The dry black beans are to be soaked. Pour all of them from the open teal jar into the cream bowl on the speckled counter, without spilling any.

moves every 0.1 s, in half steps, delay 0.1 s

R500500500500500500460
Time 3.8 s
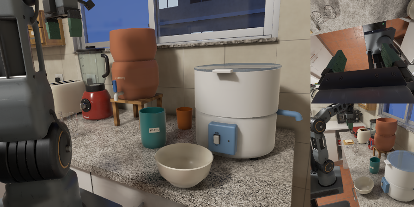C513 R430484429500600500585500447094e438464349

R511504501500500500460
R525512502500500500460
R544522503502500499500
R561532505
R574540505503500497460
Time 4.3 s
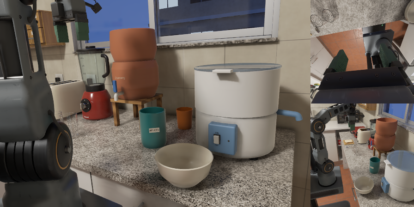C513 R439489430500600501585500447076e438464348

R582546505505500497466
R586550504505500497500
R588554506505500495500
R586556506505500495500
R584558507505500497500
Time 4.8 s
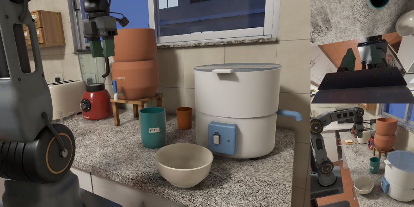C513 R460502431503600505585500447042e437464347

R582560505505500497500
R582562505505500495500
R578564506505500495500
R576568507507500494500
R572572508507500496500
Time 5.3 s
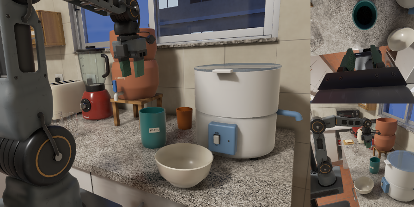C513 R485521433506599510585500448042e439464354

R569576509507500496500
R558574509507502494500
R544568509505502495500
R527554507503500497500
R514538507503500497500
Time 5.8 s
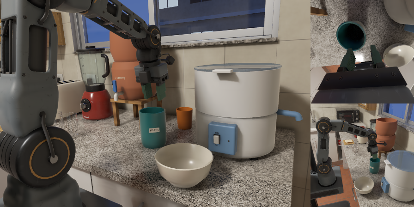C513 R498539435509598515585500447042e446465361

R505524503
R502512501
hold
hold
R501502502
R508514506
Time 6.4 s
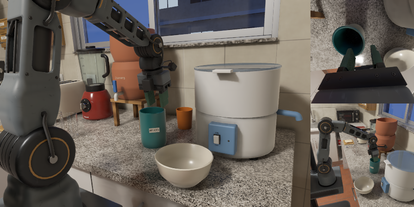C513 R499543435510598516585500447042e447465363

R516528512
R516540514
R512548513
R509548510
R506544507
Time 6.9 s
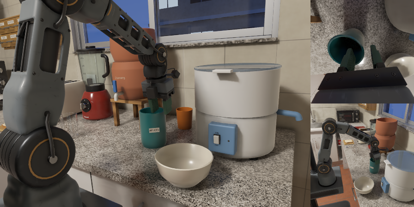C513 R502553438510598516585500447042e452467369

R503536503
R501526502
R501516502
R501508502
hold
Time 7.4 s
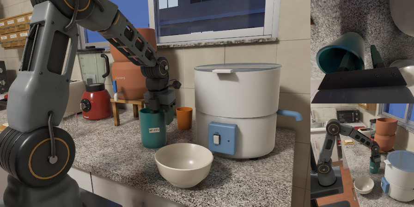C513 R503560439510598516585500447042e454468372

hold
hold
R500500500500500500460
R500500500500500500460
R500500500500500500460
R500500500500500500464
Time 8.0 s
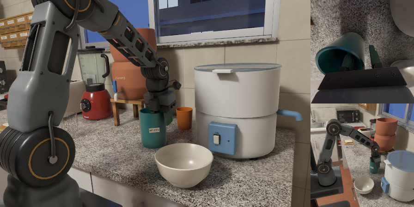C513 R503561439510598516585500447027e454469372

hold
hold
hold
hold
R501492498
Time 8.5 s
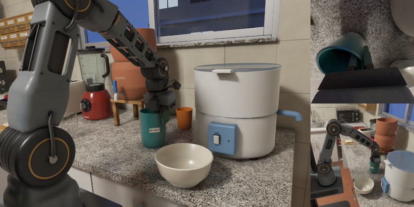C513 R503561439510598516585500447011e454468372

R501480498
R500462500500498500500
R499448498
R502434485500496500500
R507422465493492498500
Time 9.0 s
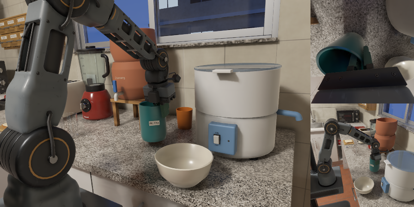C513 R503550438510598515586499449011e451467368

R509424442485488491500
R511438423478488487500
R513452414475488484500
R513462416473488482500
R514470420473488482500
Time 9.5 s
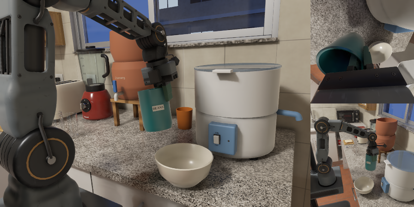C513 R506536420521598499590481460011e444464358

R515474424473490482500
R519478429472490480500
R521482437472490480500
R522486442472490480500
R526490448474490478500
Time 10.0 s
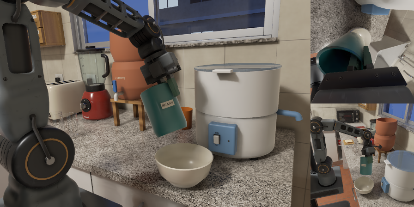C513 R512530399542588476586454479011e437464350

R529492453473490476500
R530494457474492478500
R530496463476492479500
R527498470478492481500
R522500480483494484500
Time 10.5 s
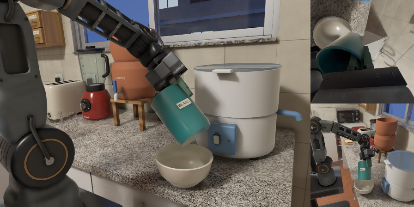C513 R520528388561570463575434499011e436464348

R515502486486496487500
R508500492492496492500
hold
hold
hold
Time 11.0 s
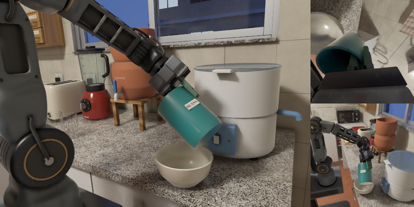C513 R523529386566564461571430504011e436464349

hold
R500498500498500499500
hold
R498498501498500501500
R498498501
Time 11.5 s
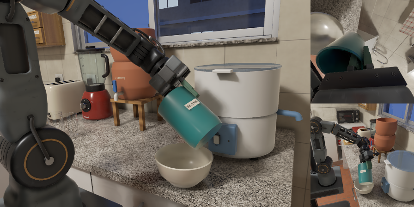C513 R523529386566564460571430505011e436464349

hold
hold
hold
hold
hold
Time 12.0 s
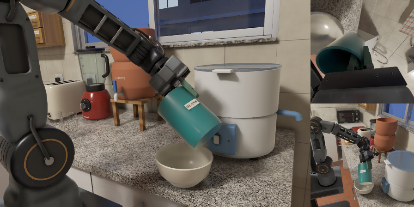C513 R523529386566564460571430505011e436464349

hold
hold
hold
R505500495495500495500
R512502491489498488500
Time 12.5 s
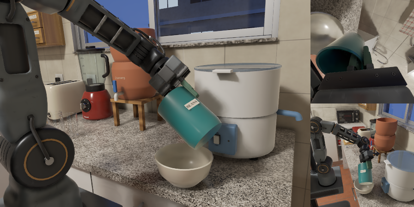C513 R523529386567563460570429506011e436464349

R519504487483496482500
R523506486478494479500
R526514483477492475500
R530522482476492473500
R529526478474492472500
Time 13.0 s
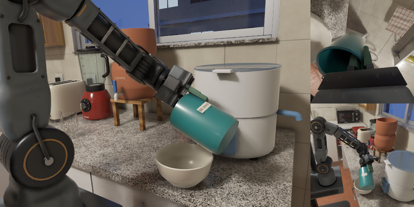C513 R529532382579542455555419522011e440464353

R523526477474492472500
R510520485476494471500
R498512494478496471500
R489502505480498472500
R484496510481498474500
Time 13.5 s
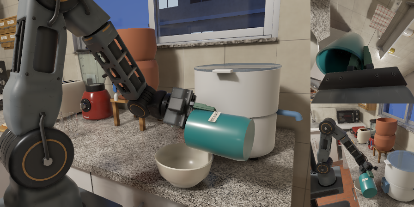C513 R532538379589507455529415543011e452466365

R484494510482500478500
R486494510482500480500
R486496510485500481500
R484496510487500481500
R486496510487500483500
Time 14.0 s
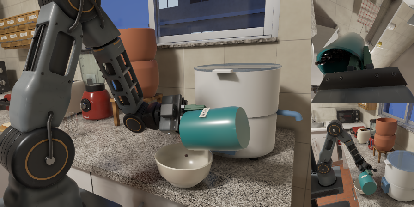C513 R528537382588484456513418555011e458470374

R488496509488500485500
R490496509488500485500
R488496509488500485500
R487494507488500487500
R489494507490500486500
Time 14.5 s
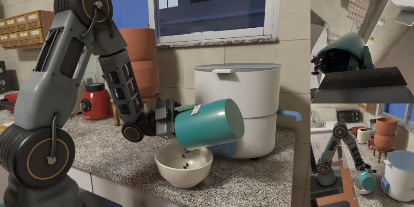C513 R525537384585469458503422563011e461473379

R489492507490500486500
R490490509488500487500
R489490507489500488500
R493492506491502490500
R497494503
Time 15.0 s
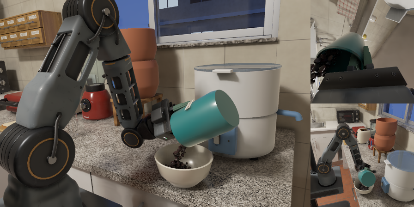C513 R522535386581455461494429570011e464476384

R498498501497500497500
hold
hold
hold
hold
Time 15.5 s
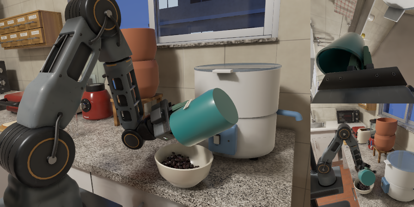C513 R522534387580454462493429570011e465477385

hold
hold
hold
hold
R505502497503500505500
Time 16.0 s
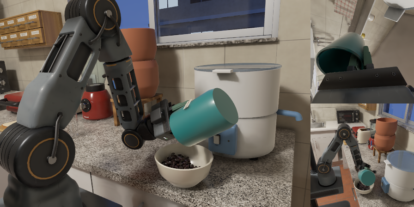C513 R522534387580454462493429570011e465477385

R512506491509500512500
R515508486513500517500
R519508485516502521500
R523506484517502525500
R524502481519502526500
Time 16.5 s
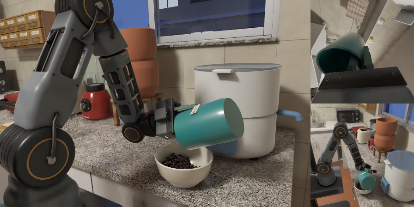C513 R526537384586472456506421561011e462473380

R524502481520502528500
R524502481522502527500
R521500484522500527500
R515498488520502528500
R505492497520504528500
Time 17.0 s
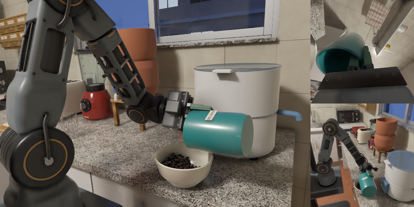C513 R532538378587509452532415542011e452466365

R497484503522504527500
R488478509522504527500
R481476513522506527500
R476478519521508525500
R473478522521508525500
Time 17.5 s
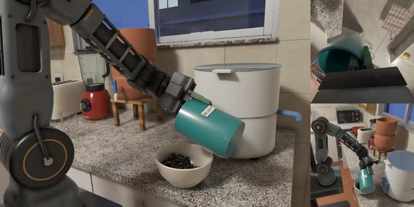C513 R529533381578542453556420521011e441464354

R469482525521508525500
R468484527521508525500
R468488529523510525500
R467494531523510525500
R468498535523510525500
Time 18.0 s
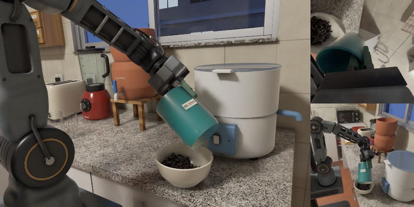C513 R520529389560570460575434498011e437464350

R467500540525510524500
R469502546525510524500
R470506549525510522500
R473510553526510522500
R475512556526512522500
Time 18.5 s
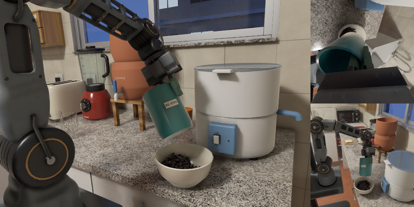C513 R511530402539589476587456477011e438464351

R478516564526512522500
R480522572526512522500
R482528575526512522500
R484532581528512520500
R485542583527512518500
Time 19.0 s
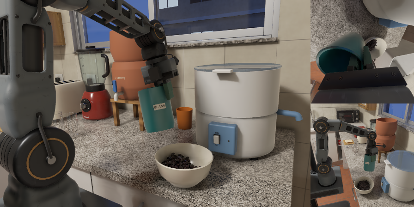C513 R506536420521598495589479460011e443464357

R486552580525514518500
R489564569521514515500
R492572556515512510500
R492570533508508506500
R495560512
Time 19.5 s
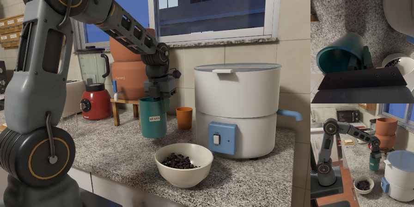C513 R503553439509599514585499448011e453468371

R498542499
R499526496
R499514498500502500500
R500506500
hold
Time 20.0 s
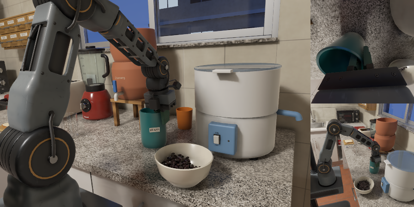C513 R503560439509599514585499447011e454469373

hold
R500504500501500502531
hold
hold
hold
hold
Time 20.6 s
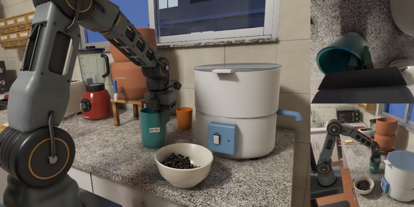C513 R503561439509599514585500447015e454469373

hold
hold
hold
R499490498
R499476496
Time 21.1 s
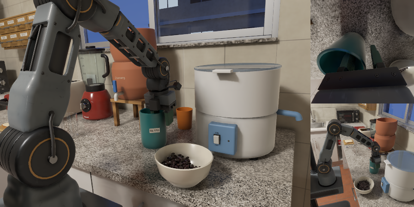C513 R503560439509599514585500447042e454469373

R499458496
R497446495
R494434491
R491424488
R489424482
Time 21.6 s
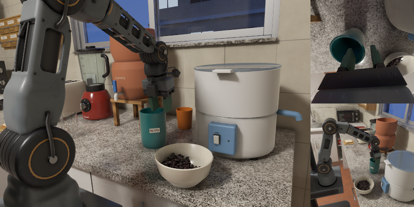C513 R502547437509599514585500447042e451467368

R486434477
R486448477
R489464480
R493480487
hold
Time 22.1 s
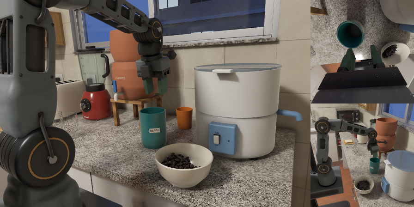C513 R498531432509599514585500447042e444464358

hold
hold
hold
hold
hold
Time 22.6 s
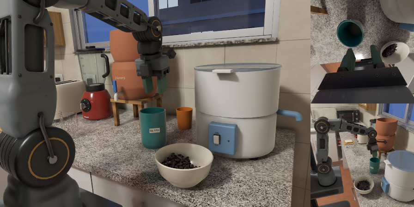C513 R498531432509599514585500447042e444464358

hold
hold
hold
hold
hold
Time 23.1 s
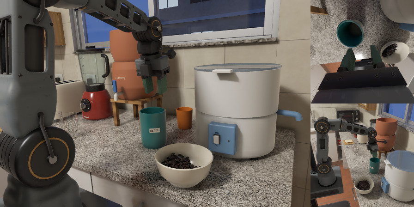C513 R498531432509599514585500447042e444464358

done
